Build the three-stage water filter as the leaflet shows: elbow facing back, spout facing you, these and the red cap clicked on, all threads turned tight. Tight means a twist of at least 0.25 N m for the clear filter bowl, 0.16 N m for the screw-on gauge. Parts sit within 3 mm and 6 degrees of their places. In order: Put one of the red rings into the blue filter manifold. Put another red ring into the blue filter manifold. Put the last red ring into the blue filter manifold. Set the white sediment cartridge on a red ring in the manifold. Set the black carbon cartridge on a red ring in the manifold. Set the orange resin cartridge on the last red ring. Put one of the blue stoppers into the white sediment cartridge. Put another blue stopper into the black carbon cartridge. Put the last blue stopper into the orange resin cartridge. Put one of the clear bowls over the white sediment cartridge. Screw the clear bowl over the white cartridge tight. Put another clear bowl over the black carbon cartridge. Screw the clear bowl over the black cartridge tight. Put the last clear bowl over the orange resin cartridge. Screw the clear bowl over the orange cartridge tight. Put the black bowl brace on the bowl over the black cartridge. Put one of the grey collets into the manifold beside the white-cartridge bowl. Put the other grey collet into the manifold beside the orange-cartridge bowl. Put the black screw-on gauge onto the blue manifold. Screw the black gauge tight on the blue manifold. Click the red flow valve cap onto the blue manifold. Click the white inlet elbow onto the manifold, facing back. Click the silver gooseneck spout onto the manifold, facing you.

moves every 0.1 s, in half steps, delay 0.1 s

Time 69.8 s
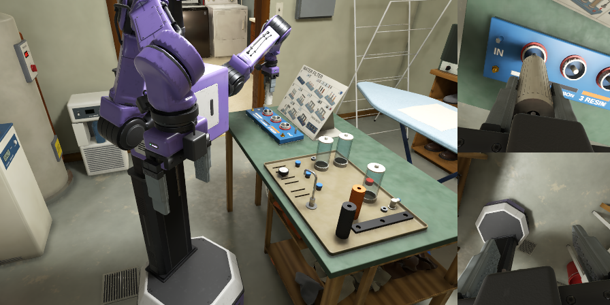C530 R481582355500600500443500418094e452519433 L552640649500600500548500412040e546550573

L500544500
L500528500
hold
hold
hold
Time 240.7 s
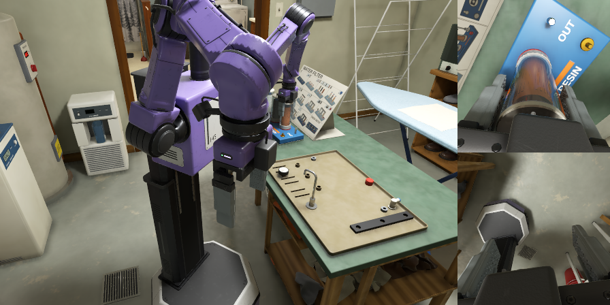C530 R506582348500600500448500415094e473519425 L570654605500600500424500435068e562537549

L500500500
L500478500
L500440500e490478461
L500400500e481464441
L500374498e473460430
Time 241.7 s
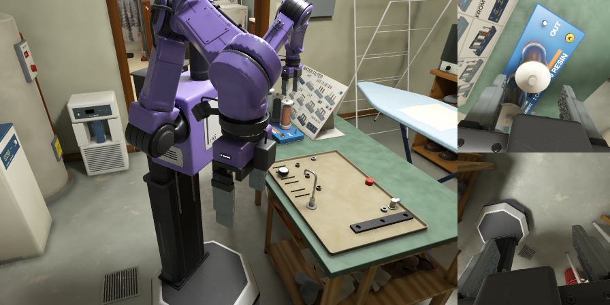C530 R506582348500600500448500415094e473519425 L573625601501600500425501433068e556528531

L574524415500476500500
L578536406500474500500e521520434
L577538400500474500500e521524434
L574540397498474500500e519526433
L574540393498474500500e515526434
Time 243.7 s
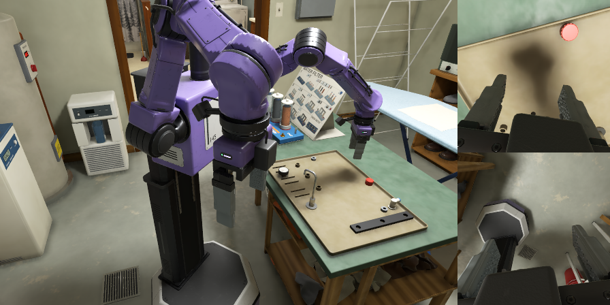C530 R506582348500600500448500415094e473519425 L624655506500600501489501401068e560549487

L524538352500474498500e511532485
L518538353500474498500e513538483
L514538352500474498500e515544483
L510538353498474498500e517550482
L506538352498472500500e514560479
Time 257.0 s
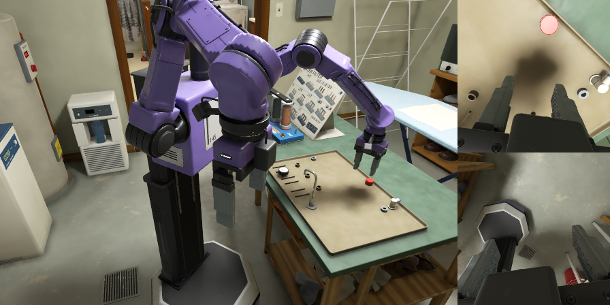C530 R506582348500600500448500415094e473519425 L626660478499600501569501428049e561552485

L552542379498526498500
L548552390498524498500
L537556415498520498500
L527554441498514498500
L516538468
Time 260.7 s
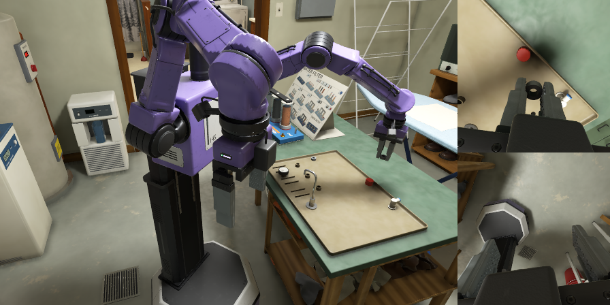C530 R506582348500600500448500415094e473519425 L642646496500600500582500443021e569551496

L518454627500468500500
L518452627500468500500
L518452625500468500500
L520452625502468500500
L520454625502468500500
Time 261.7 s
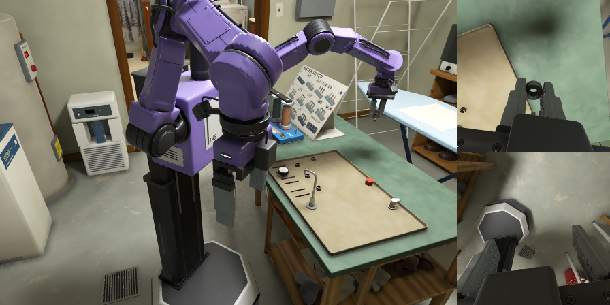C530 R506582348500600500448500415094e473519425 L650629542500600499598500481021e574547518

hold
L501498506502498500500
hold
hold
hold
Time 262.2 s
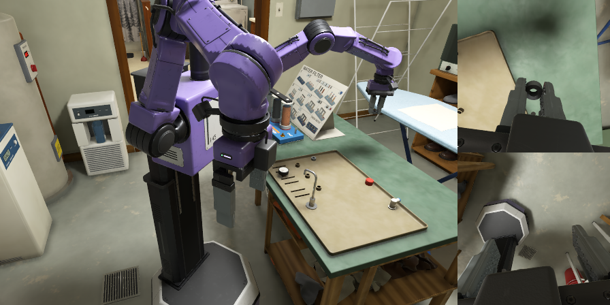C530 R506582348500600500448500415094e473519425 L650628546500600500599500484021e574548520

B497500501
B487500503
B474500507
B460500510
B450499513
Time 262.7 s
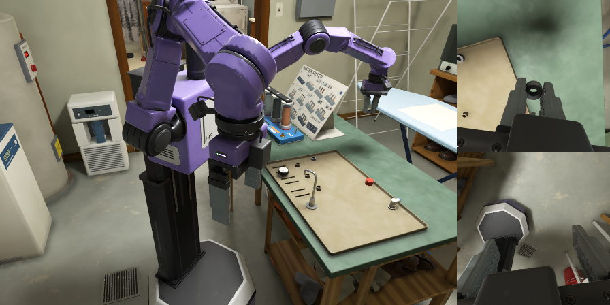C530 R503583352500600500449500414094e469519427 L644628552499600501599501486021e569548524

B442499515
B439499515
B438499514
B441499514
B448499513
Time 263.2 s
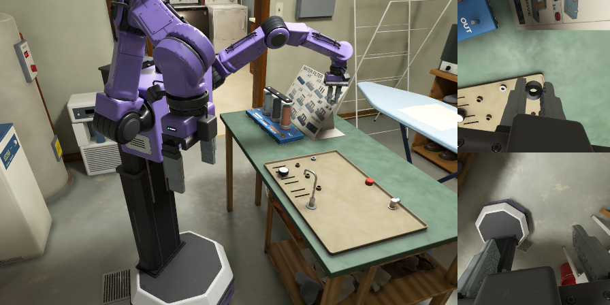C530 R482582370500600500454500411094e446519443 L612628578500600500600500491021e541547545

B457500509
B469500507
B483500504
hold
hold
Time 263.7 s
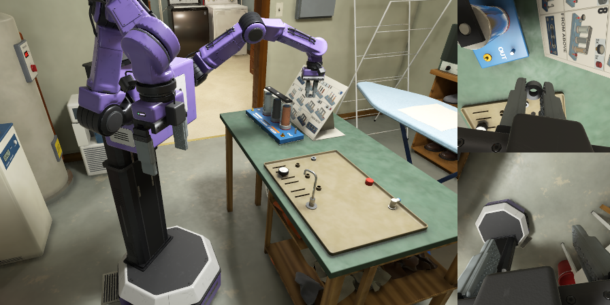C530 R468580381501600499456500410094e429519453 L593626592501600500600499494021e520545557

hold
hold
hold
hold
hold
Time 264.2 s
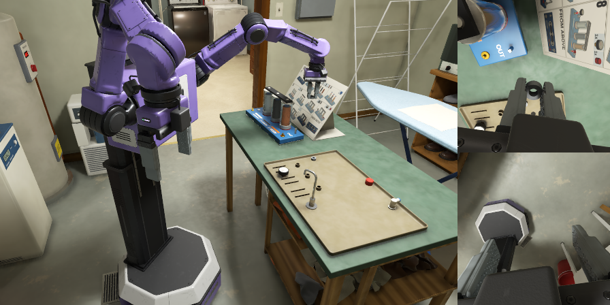C530 R471583377500600501456501410094e429519451 L595626588500600501600500494021e520545556

L497508515
hold
hold
hold
hold
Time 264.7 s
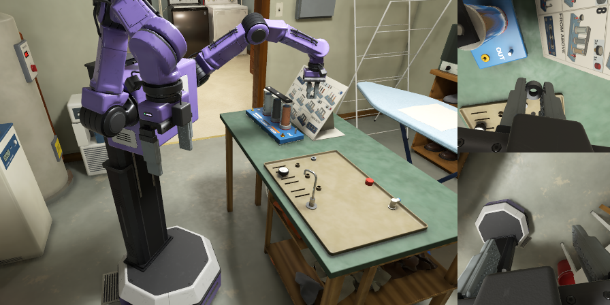C530 R471581381500600499456499410094e428518454 L595628592500600500600500494021e520545557

hold
R500506492 L479496525500490500500
L456494564500480500500
L435492601500470500500
R491494514 L425492622500466500500
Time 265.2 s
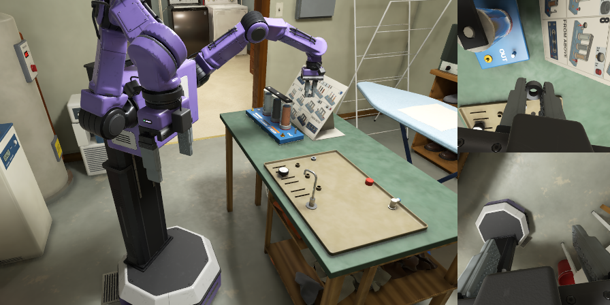C530 R472582378500600501456501410094e428518454 L590626597500600500600500503021e518543560

L422492627500464500500
L425490620500464500500
L425488612502464500500
L425486608502464500500
L425486608502464500500e498512549
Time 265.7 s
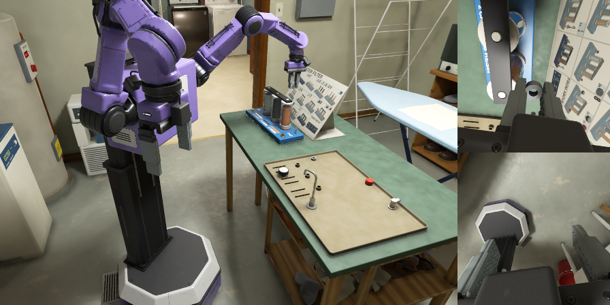C530 R471581381500600500456500410094e428518454 L577625622500600500596500526021e515540568

L425488612502464500500
L424490616502464502500
L425492620500464500500
L423492622500464500500
L425498622500464500500
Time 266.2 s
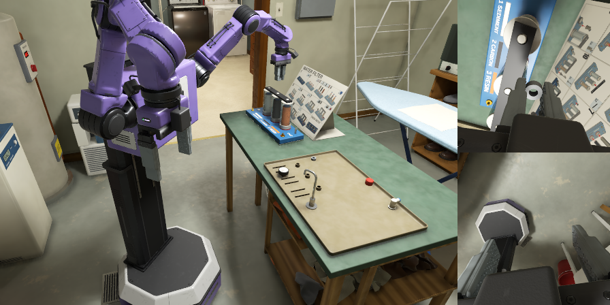C530 R471582378500600500456500410094e428519454 L562622645500600500586500550021e512541580

L433512608502468500500
L442532586502474500500
L460566555502482500500
L475598528502488500500
L486620509
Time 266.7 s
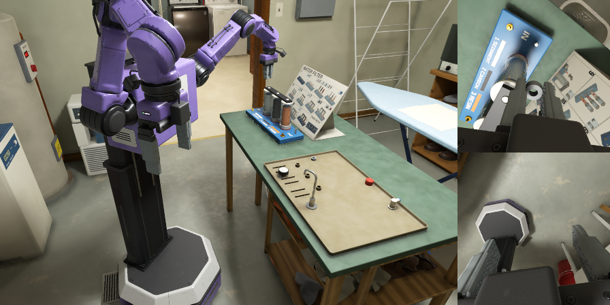C530 R471581381500600500456500410094e428519453 L550629666500600500575500567021e510546593

L489628498
L493624495502498500500
L492616493502498500500
L492594493502498500500
L491574498
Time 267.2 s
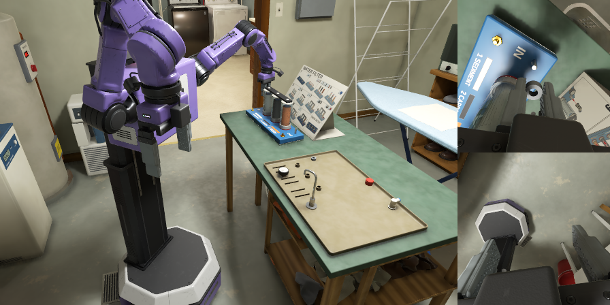C530 R471582379500600500456500410094e430519449 L549657667499600500573500569021e514558598

R498500500 L492546500e505562534
hold
hold
hold
hold
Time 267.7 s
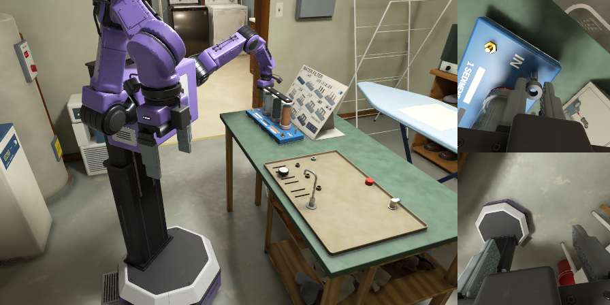C530 R471582379500600500456500410094e430519450 L549663668500600501572500569021e515562600

hold
L497504496
L497508496
L495510497500500498500
L495512497
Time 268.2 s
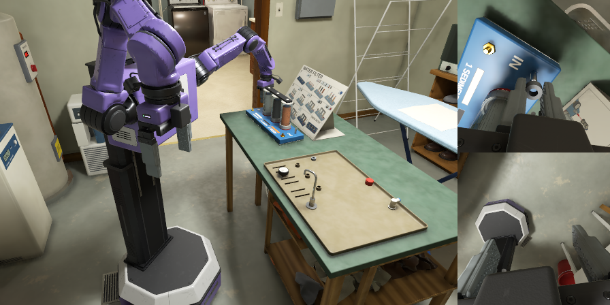C530 R471581380500600500456500410094e429519450 L549664668500600500572500569021e515563601

L495512495498500498500
L495514495
L494514493
L494514493
L496514491
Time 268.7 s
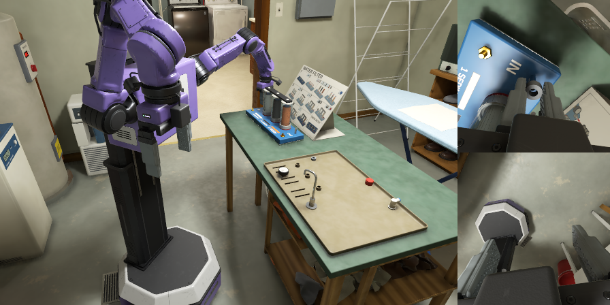C530 R471581380500600500456500410094e430519449 L548667669501600499572500569021e515564602

L496516491
L496522491
R498502500 L496494491500500500500
L497488496
hold
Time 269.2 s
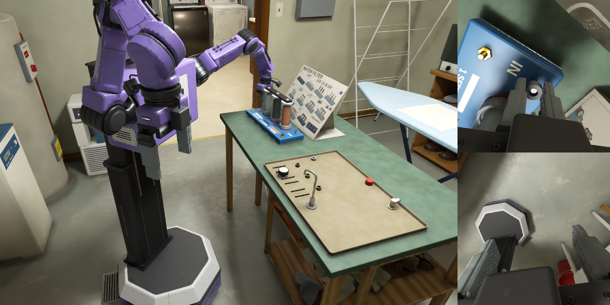C530 R471582379500600500456500410094e430519450 L549667668501600500572499569021e515564602

R494500501
hold
hold
L497502495
L494500493498500502500
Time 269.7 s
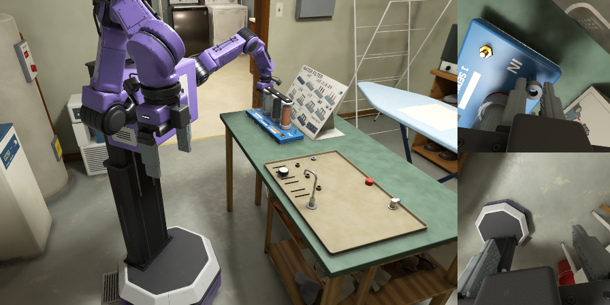C530 R471582380500600500456500410094e429519450 L549666669501600500572499569021e515564602

L494502493
L494506493
L494510493
L496512493
L494514493
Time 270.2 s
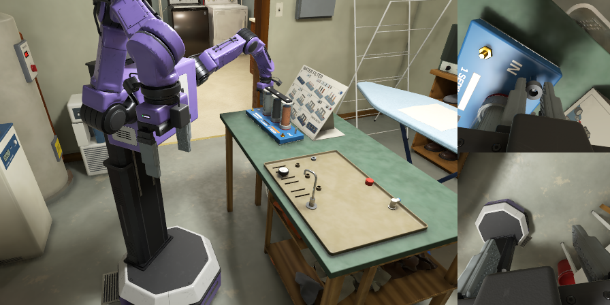C530 R471582380500600500456500410094e430519449 L548667669500600499572501569021e515565602

L494516493
L494516493
L494516493
L495516495
L494516493
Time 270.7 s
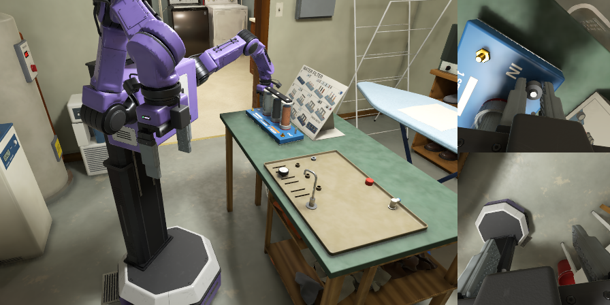C530 R471582380500600500456500410094e430519450 L548671668500600500572500569021e515567603

L494516493
L494514493
L494512493
L494512493
hold
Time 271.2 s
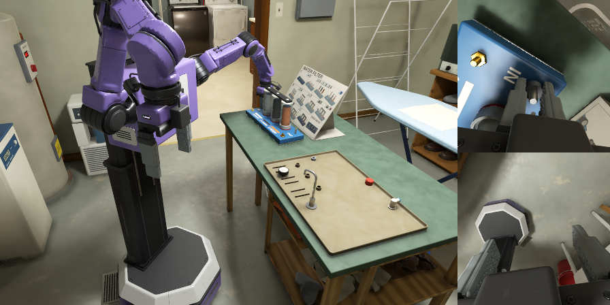C530 R471582380500600500456500410094e430519450 L548673668500600499572501569021e515569604

hold
hold
L494504493498502500500
hold
hold
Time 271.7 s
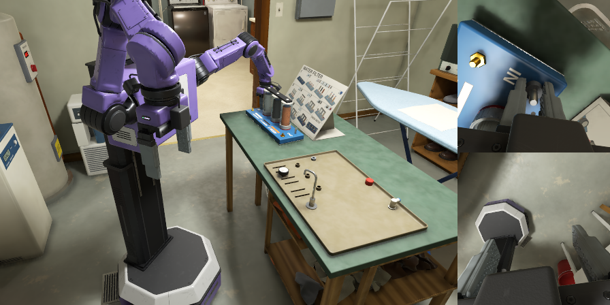C530 R471582379500600500456500410094e430519450 L548674668500600500572500569021e515570604

L494496493500500500500
hold
hold
hold
L496498493500500500515
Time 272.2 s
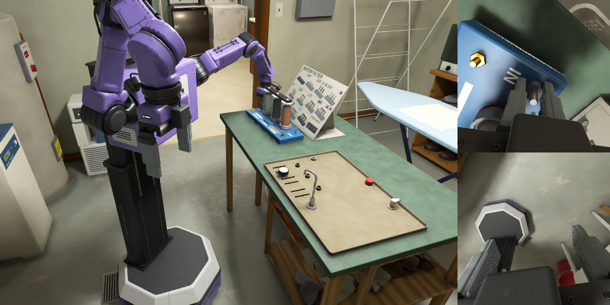C530 R471581380500600500456500410094e429519450 L548673668500600499572500569021e515569604

hold
L496498491
hold
L496492489
L498460488500502500500
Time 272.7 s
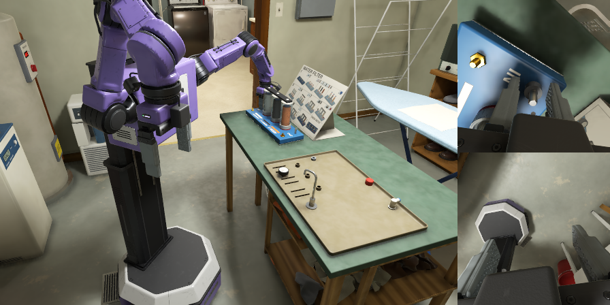C530 R471581380500600500456500410094e430519449 L548673669500600500572500570036e515568603

L499424488
L501388485
L501370484498502500500
L501360484498502500500
L501358484
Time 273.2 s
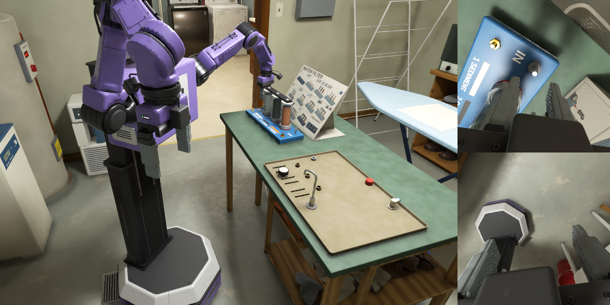C530 R471582380500600500456500410094e430519449 L549655667500600500572500569036e514558598

L503356483
L503364477498504502500
L512390450500506500500
L522426422500508500500
L533462393500510500500
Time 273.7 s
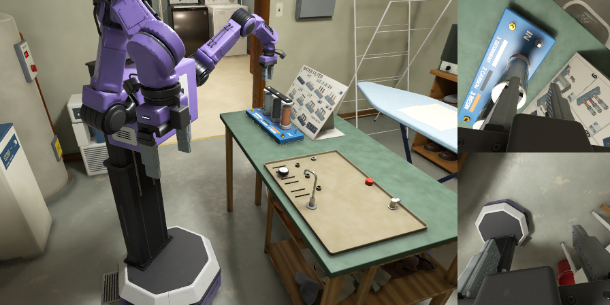C530 R471582380500600500456500410094e430519449 L551626660501600500574500567036e510542587

L541488373498512502500
L545504362498514502500e523496434
L544510358498514500500e523500434
L544512358498514500500
L542512360498514500500
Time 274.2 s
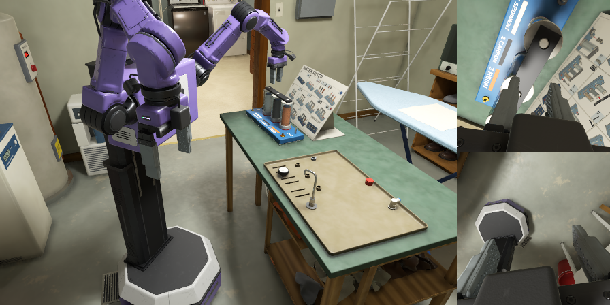C530 R471582379500600500456500410094e430519450 L560625636500600500579500561036e511537572

L543512362498514500500
L543514366498514500500
L542516371498514500500
L541518375498514500500
L539526375498514498500
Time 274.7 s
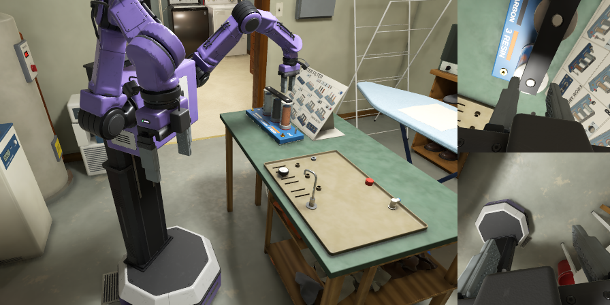C530 R471582379500600500456500410094e428518454 L571627604499600500586500552036e511536555

L540536369498514498500
L538554369500512500500
L535572376500512500500e533550442
L533586385500510500500
L533594393498510498500
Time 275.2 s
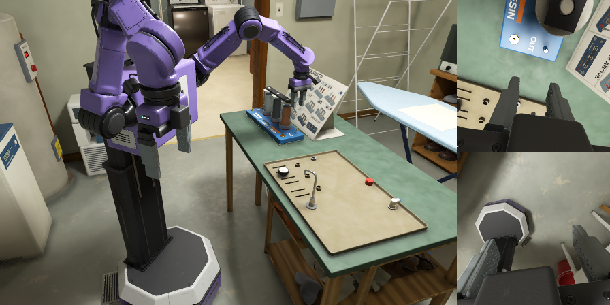C530 R471582379500600500456500410094e428518454 L579638577499600500590500544036e514541542

L532594397498510498500
L532594397498510498500
L533592393500510498500
L532592391500510498500
L531590393500510500500
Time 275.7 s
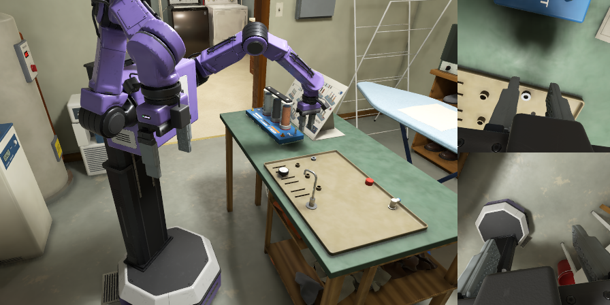C530 R471582379500600500456500410094e428518455 L587658556499600500593501537036e520553534

L529586402500510500500
L524572419500508498500
L518554439500506498500
L509532465500504498500
L503514483
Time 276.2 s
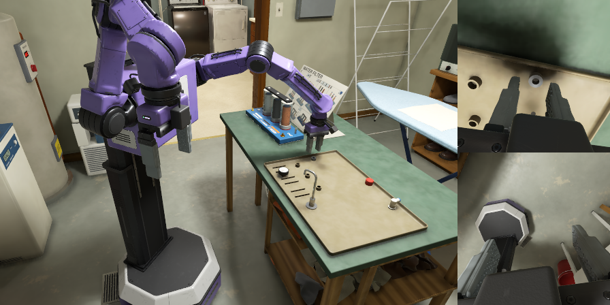C530 R471582379500600500456500410094e428518454 L592672540499600500595501532036e524566529

hold
hold
hold
hold
L499522504500500498500e510538498
L502544508
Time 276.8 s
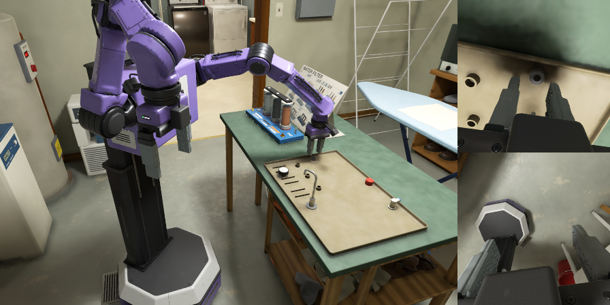C530 R471582379500600500456500410094e428518454 L592673539499600500595501532036e524566529

L502552508
L501544506
L498526502
L496512501
hold
